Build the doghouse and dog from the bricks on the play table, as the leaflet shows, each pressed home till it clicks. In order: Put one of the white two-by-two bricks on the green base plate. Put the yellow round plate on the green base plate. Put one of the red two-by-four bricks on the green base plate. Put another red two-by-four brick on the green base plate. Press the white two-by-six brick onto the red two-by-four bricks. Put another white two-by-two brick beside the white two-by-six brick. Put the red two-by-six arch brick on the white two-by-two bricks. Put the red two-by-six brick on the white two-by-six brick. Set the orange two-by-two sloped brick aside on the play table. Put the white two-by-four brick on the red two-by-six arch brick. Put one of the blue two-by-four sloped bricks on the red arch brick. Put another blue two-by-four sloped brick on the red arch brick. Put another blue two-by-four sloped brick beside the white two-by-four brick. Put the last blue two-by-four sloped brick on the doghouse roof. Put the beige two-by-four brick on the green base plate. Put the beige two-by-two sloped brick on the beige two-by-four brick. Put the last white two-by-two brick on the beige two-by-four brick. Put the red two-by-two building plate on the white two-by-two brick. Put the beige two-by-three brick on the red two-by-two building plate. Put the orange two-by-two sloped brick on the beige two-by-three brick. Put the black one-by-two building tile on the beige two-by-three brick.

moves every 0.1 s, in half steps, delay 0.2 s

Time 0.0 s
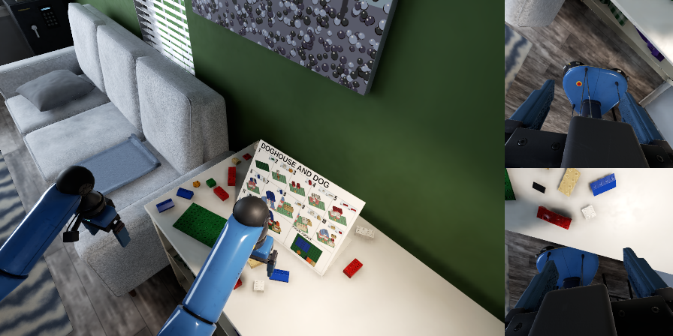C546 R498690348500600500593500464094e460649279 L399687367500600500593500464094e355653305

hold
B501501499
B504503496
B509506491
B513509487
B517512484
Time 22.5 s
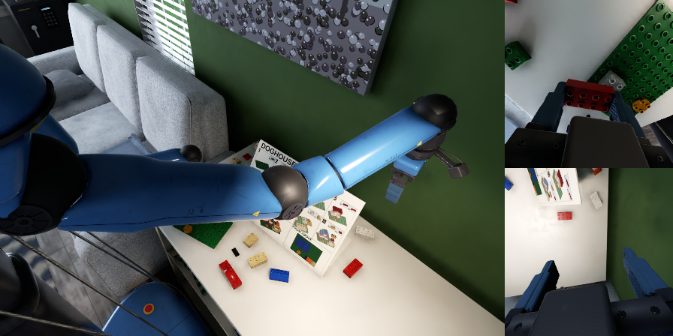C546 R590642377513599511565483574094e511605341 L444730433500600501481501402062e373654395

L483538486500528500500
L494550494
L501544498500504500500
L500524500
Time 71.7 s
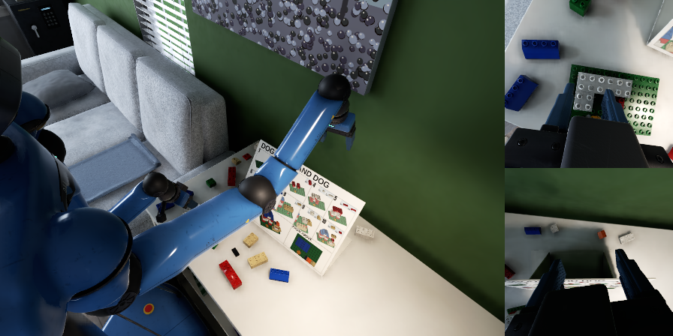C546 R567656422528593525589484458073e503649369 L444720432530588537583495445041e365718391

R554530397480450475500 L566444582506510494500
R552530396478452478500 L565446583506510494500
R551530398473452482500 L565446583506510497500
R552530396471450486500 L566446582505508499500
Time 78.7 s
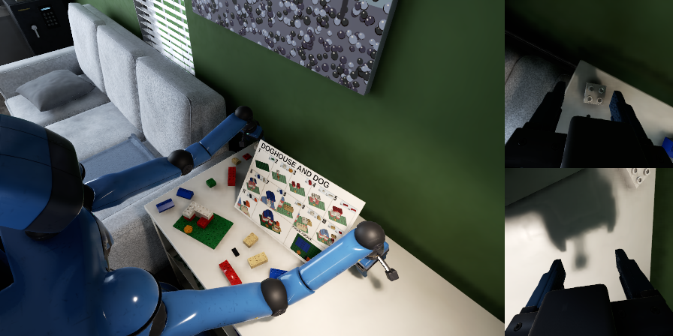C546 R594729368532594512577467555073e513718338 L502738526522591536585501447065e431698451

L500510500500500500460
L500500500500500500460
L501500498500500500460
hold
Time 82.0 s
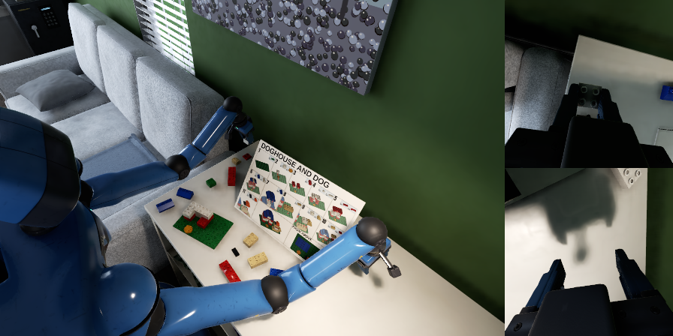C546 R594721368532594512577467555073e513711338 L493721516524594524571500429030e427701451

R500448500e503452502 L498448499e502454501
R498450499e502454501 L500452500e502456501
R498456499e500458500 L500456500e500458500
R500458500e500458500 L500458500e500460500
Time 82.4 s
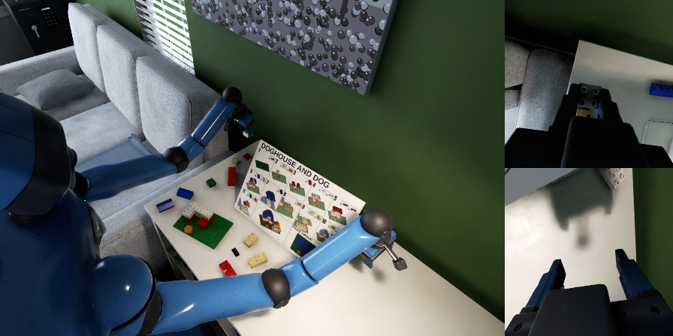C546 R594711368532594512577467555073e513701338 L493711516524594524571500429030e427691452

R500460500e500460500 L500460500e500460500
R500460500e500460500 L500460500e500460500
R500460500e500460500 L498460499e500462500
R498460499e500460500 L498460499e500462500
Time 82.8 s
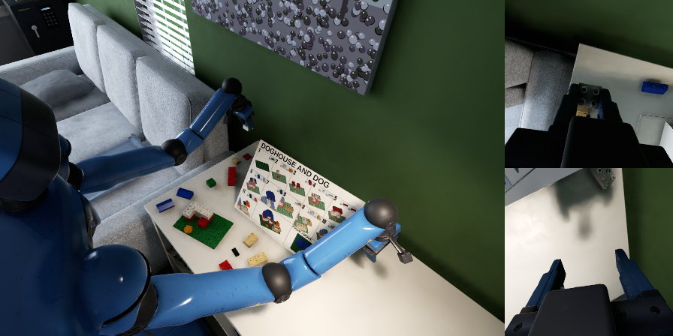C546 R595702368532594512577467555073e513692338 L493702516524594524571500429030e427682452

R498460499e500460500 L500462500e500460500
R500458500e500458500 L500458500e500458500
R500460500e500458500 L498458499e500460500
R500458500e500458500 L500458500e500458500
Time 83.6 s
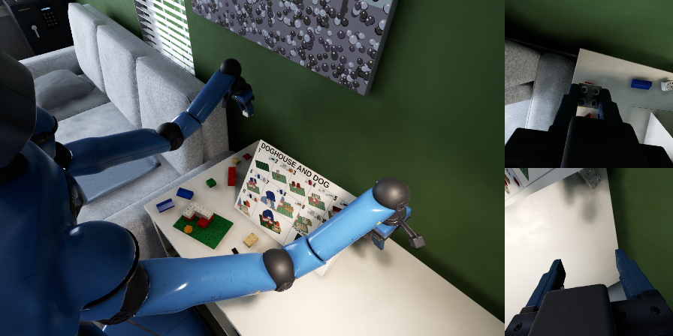C546 R594683368532594512577467555073e513674338 L493683516524594524571500429030e427663452

R500458500e500458500 L500458500e500460500
R498460499e500460500 L500460500e500460500
R498456499e500458500 L500458500e500458500
R500456500e500456500 L498456499e500458500
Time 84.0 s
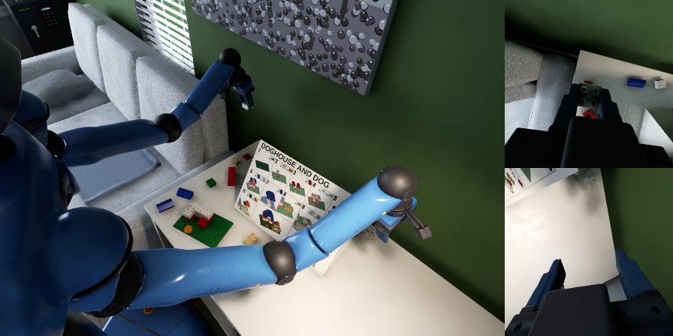C546 R594674368532594512577467555073e513664338 L493673516524594524571500429030e427654452

R500456500e500456500 L498456499e500458500
R498458499e500458500 L500458500e500458500
R498458499e500460500 L500458500e500458500
R500458500e500458500 L500456500e500458500
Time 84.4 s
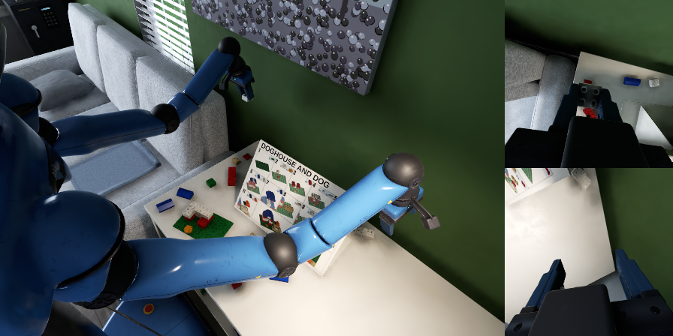C546 R594664368532594512577467555073e513655338 L493664516524594524571500429030e427645452

R500456500e502456501 L500456500e500458500
R500460500e500458500 L500460500e500460500
R498460499e500460500 L498460499e500460500
R498458499e500458500 L498458499e500460500
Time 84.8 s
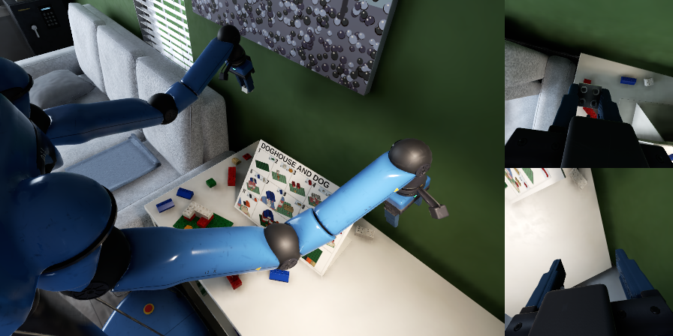C546 R595656368532594512577467555073e513645338 L493656516524594524571500429030e427635452

R500456500e500456500 L498456499e500458500
R500458500e500458500 L500458500e500458500
R500462500e500460500 L500462500e500462500
R498468499e498466499 L501468498e499466497
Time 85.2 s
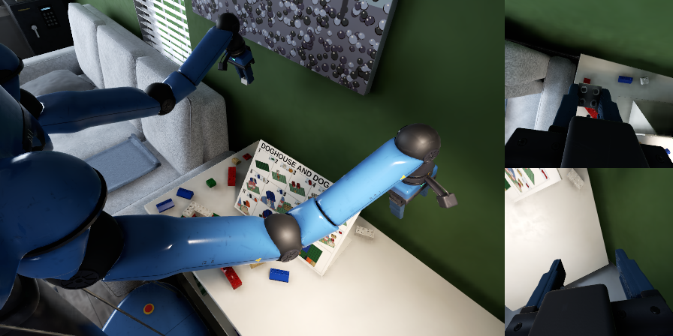C546 R594645368532594512577467555073e513636338 L493646516524594524571500429030e427626452

R498476499e498472499 L500476500e499472497
R500484500e498482499 L498484499e500482500
R500492500 L498490499
hold
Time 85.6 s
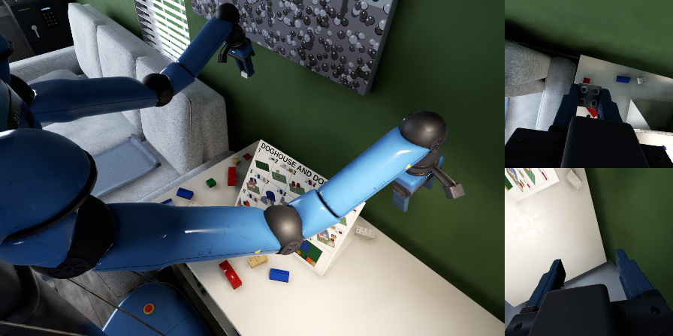C546 R594641368532594512577467555073e513630338 L493641516524594524571500429030e427620451

hold
hold
hold
R480512498499500502474 L490512481
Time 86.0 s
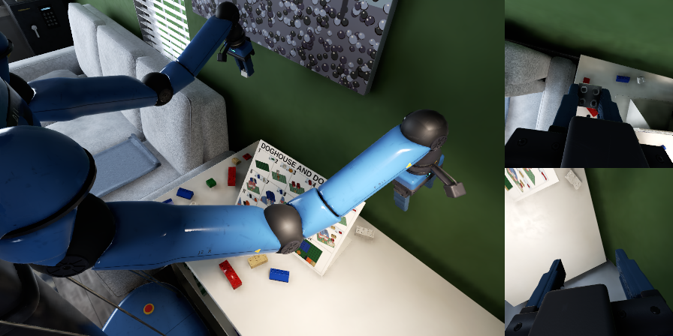C546 R594641368532594512577467555073e513630338 L493641516524594524571500429030e427620451

R457530499 L483530458502498501500
R436546498502500497500 L474548437503496499500
R422558499504500493500 L468558424501494498500
R411564498504500493500 L464566415500494500500
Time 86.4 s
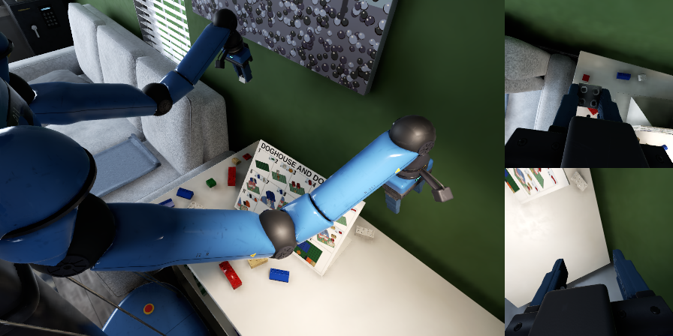C546 R584649368534593513576465554048e507640337 L489649506525593526572500431030e425632446

R410566497503500495500 L461566411502492501500
R410568497 L462568409502492501500
R410570497502500501500 L464568410500494500500
R407572498501500505500 L464570410500494500500
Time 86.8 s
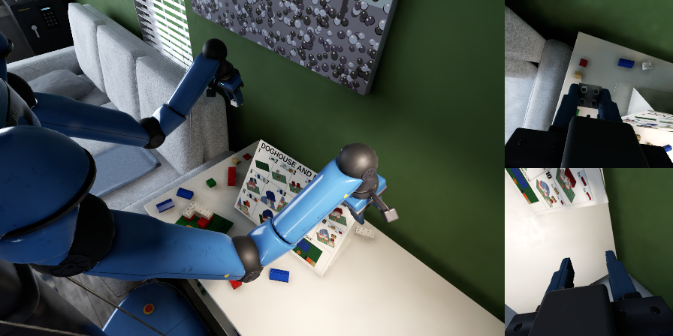C546 R567662368537592514575461554047e489659334 L481662488524593528575501434030e416653431

R406570499500500509500 L464570410501494498500
R406570499497498510500 L463568412503494499500
R405570497496498511500 L463566412503494499500
R405570497497500514500 L465566413501492498500
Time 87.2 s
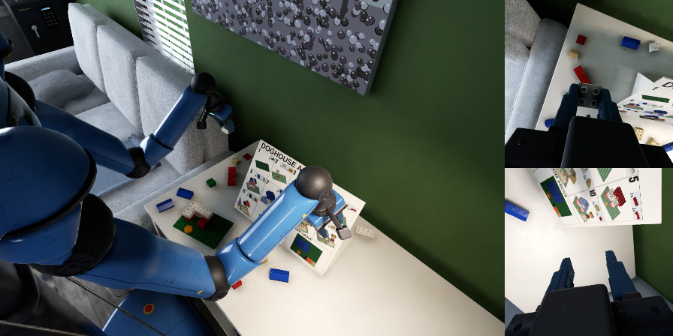C546 R543680367532594514577466555047e470671328 L472679466523592531579501438030e404668415

R405570497497500514500 L465568413500492500500
R406570495496500516500 L463568412500494500500
R406570495492500518500 L463568412501494498500
R405568497492500518500 L465568413501494498500
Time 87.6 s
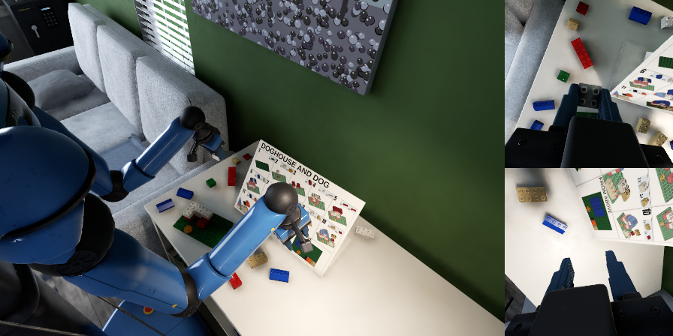C546 R522696366521597511580477555047e454677321 L464694446522592533582501443030e388676401

R404568496491500520500 L465568413503494499500
R404568496490500517500 L465568413501494498500
R405570497491500516500 L465570416501496498500
R410570497495500513500 L470568428501496498500
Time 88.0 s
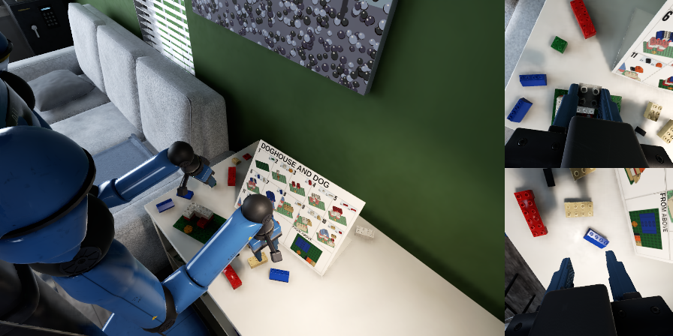C546 R500711366508600503582492556047e441679314 L456710427521591536585501447030e370680392

R417568496497500510500 L477564443501496498500
R430562497498500508500 L484562459
R448556498 L488560472
R466548499 L493554484498498499500
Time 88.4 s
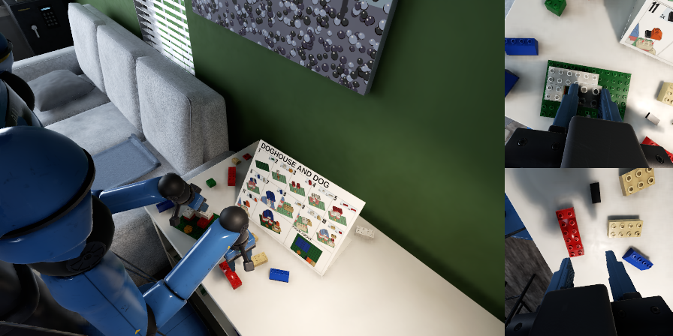C546 R485725365502600500583499556047e433679305 L451722416521590538586501449030e360679391

R479540500499500502500 L497546494
R491524500 L499526497
L500508500
hold
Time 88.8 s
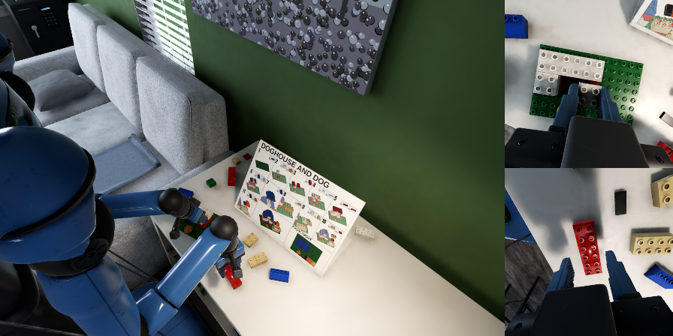C546 R479734365500600500583500556047e430679302 L450732414521590537586500450030e358679391

R500498500
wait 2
R501518503502500501500 L502502504
R501538503 L504504505
R500542500 L504504505
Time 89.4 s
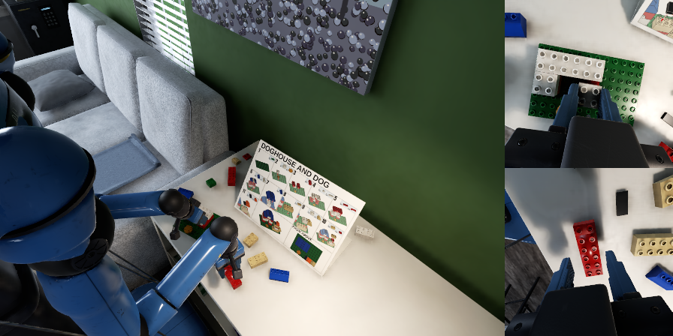C546 R479735365500600500583500556047e430679302 L450733414521590537586500450030e358679391

R500534500500500500460 L502502504
R500522500500500500460 L502504501
R500510500500500500460 L500506500
R500502500 L500508500
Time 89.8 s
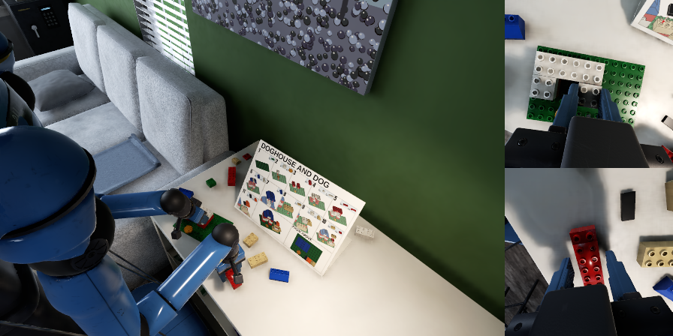C546 R480743365500600500583500556047e431679302 L451734415521590537586501450030e359679391

L498510499
R500498500500500500468 L498512499
L498514499
hold
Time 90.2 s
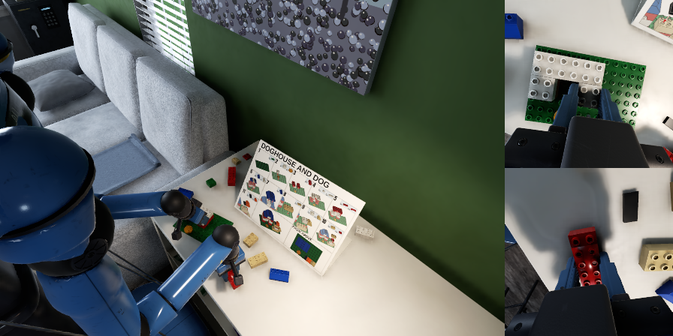C546 R479743365500600500583500556031e431679302 L451734415522590538586500450030e359679391

hold
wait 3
L496514500
L496516500
hold
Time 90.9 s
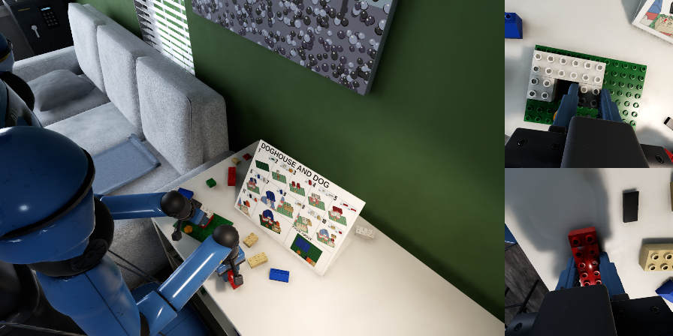C546 R479743365500600500583500556030e431679302 L451735415522590538586500450030e359679391

hold
L498510499
L498504499499500502511
L500502500
hold
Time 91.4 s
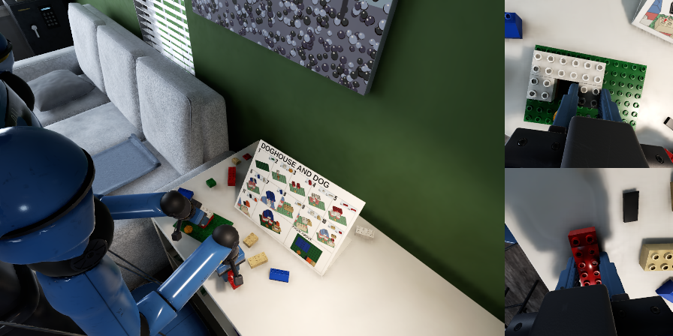C546 R480743365500600500583500556030e431679302 L451735415522590538586500450030e359679391

R500500500
R499496502 L500494500
R496478507500498500500 L499474502
R488458516500496500500 L498452508498504503500
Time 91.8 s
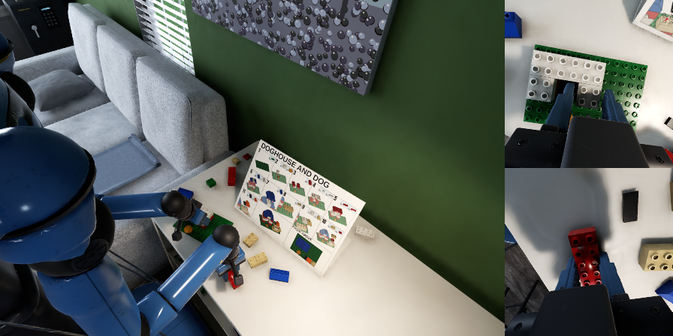C546 R480743365500600500583500556030e431679302 L451735415521590537586500450041e359679391

R470454545500488500500 L495448541496520511500
R451460573500482500500 L493454577494536522500
R439468590499480502500 L491472601492544526500
R435476597501478503500 L489488611490550526500
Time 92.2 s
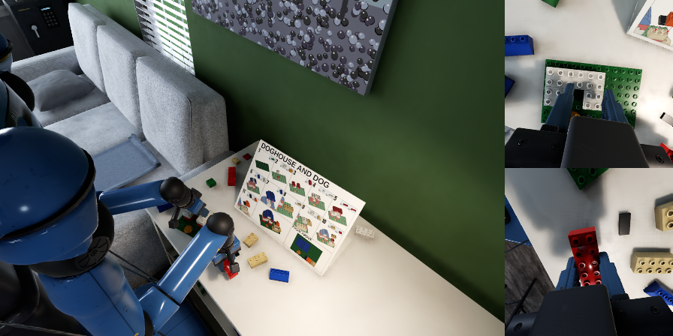C546 R472732377500600500576500565030e434679305 L450724427518594530575507434041e362680390

R435478597501476503500 L490498614487554527500
R435478597499476502500 L491502612486554524500
R435480598500478500500 L488502613485554522500
R435484594502478501500 L488504610485554519500
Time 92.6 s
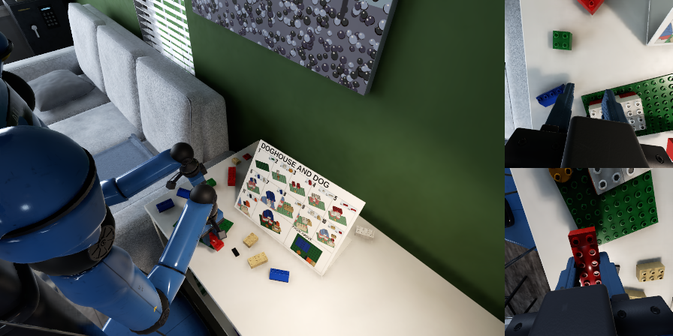C546 R459728396500600500565500576030e439679320 L448723449510598516545510411041e376679397

R442490585502480501500 L489508595485548514500
R452498572502484501500 L492514578489540512500
R467512550502488501500 L494524554493528508500
R479522529502492501500 L497528533495518504500
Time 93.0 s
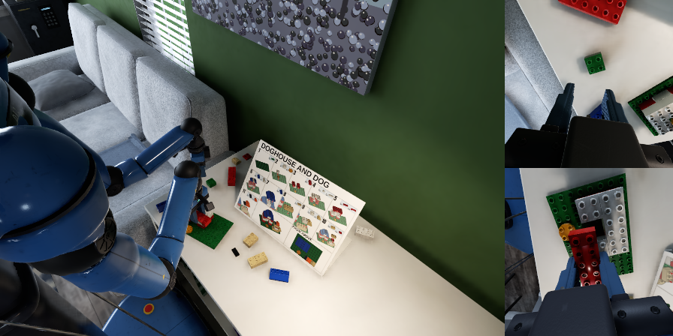C546 R446726417500600500552500585030e439676336 L446726472501600502507502400041e388674413

R491516511 L499518513
hold
R500500500500500500500
hold
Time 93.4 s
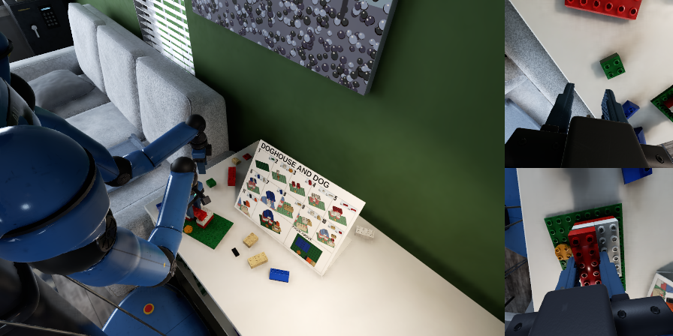C546 R444729419500600500550500586030e439675339 L445730475500600500501500400041e390672417

hold
hold
hold
R501502498
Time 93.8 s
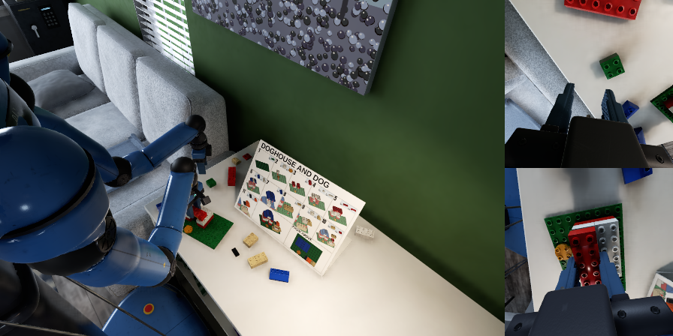C546 R444729419500600500550500586030e439675339 L446730475500600500501500400041e390672417

R502504497
R502506497
R501506498
R500508500
R500510500
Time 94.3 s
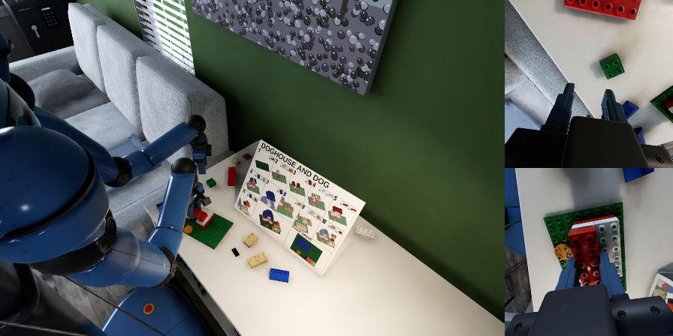C546 R444730419500600500550500586030e439675339 L446730475500600500501500400041e390672417

R499512497
R500512496
R500512496 L499500502
hold
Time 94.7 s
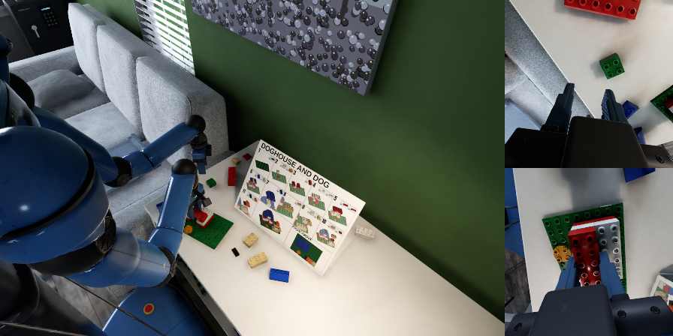C546 R444731419500600501550499586030e439675339 L445729475500600500501500400041e390672417

hold
hold
R500512496
R500516496
hold
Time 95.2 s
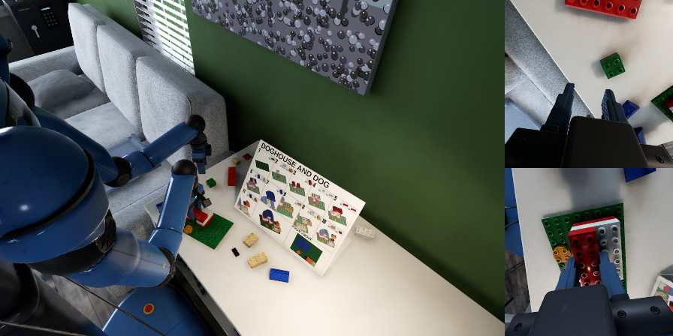C546 R444732419500600501550499586030e439675339 L445730475500600500501500400041e390672417

hold
R500508496
R499504497499500502511
R501502498
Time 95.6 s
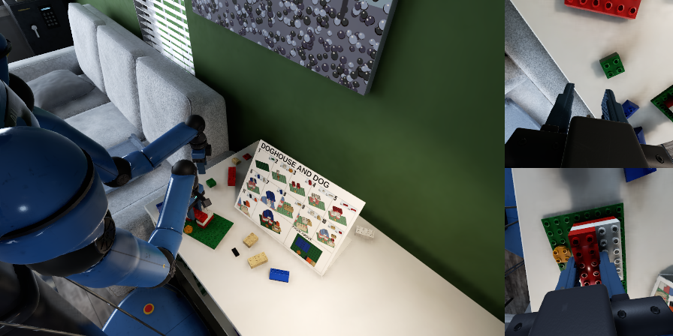C546 R444732419500600501550499586030e439675339 L445730475500600500501500400041e390673417

hold
hold
R498496499500500500500 L504498500500500500540
R498474499 L523496500500500500540
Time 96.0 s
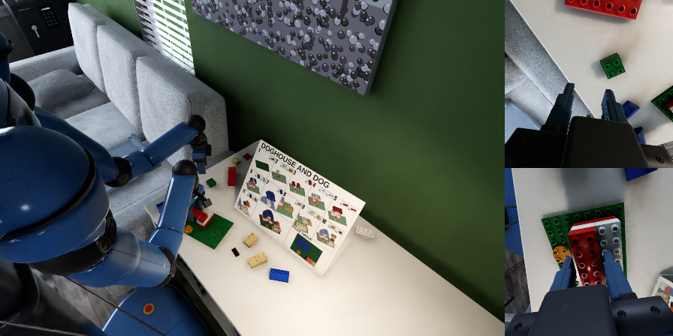C546 R444732419499600500550500586041e439675339 L445730475500600500501500400041e390673417

R506454494501502498500 L547494502500500500540
R534448473505514496500 L574490503500500500540
R561454450508526493460 L593490502500500500540
R576464435512532491500 L591492502500500500537
